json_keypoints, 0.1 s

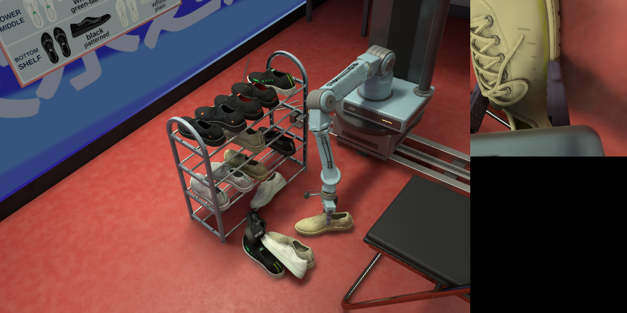R 630 98 51, 35 10 -93, -67 -67 -33, 59. Base. Camera 1738 748 1593, -51 -54 -67, -66 75 -10
{"arm": {"points": [587.6, 85.7, 162.6, 656.3, 124.8, 64.0, 603.3, 71.7, 38.0]}, "base": [0.0, 0.0, 0.000]}

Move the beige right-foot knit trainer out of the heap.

{"arm": {"points": [587.8, 85.3, 152.6, 660.2, 129.1, 56.0, 599.5, 67.4, 26.0]}}
